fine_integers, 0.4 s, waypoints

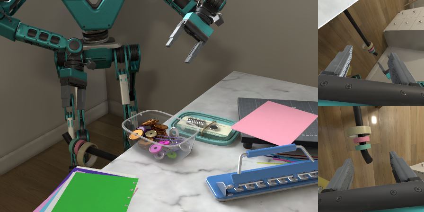R 471 -116 693, 54 -10 -83, 66 -56 50, 74. L 572 240 894, 33 -65 -69, -7 -74 67, 74. Camera 1710 -60 1271, -88 18 -44, 20 98 -1
47096,-11589,69305,24163,12302,6510,7379,57166,23982,89443,23675,740,4391,7378

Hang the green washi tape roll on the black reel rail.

done
